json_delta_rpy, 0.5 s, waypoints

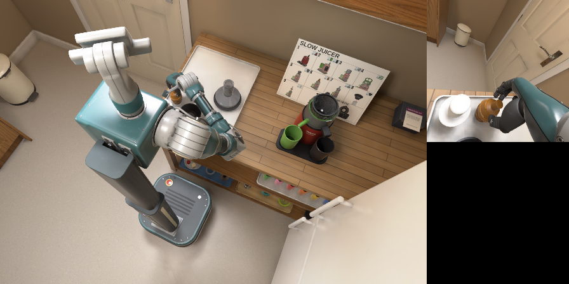R 418 138 912, 0 5 -100, 49 87 5, 40, tips 15 20 124, 24 74 125, 6 74 125, -10 40 66, -21 39 60. Base. Camera -212 -374 2151, 35 17 -92, 43 -90 0

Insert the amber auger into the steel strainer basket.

{"arm": {"position": {"x": -0.1, "y": 0.3, "z": 0.0}, "rotation": {"roll": -0.2, "pitch": 0.0, "yaw": -0.4}, "grip": 0.31, "thumb": {"thumb_x": 0.0, "thumb_y": 5.0, "thumb_z": 0.0}, "index": {"index_x": 0.0, "index_y": -5.0, "index_z": 0.0}, "middle": {"middle_x": 0.0, "middle_y": -5.0, "middle_z": 0.0}, "ring": {"ring_x": -0.1, "ring_y": 0.2, "ring_z": -0.5}, "little": {"little_x": 0.4, "little_y": 0.3, "little_z": -0.9}}, "base": {"forward": -0.1, "left": 0.1, "turn_left": 0.0}}
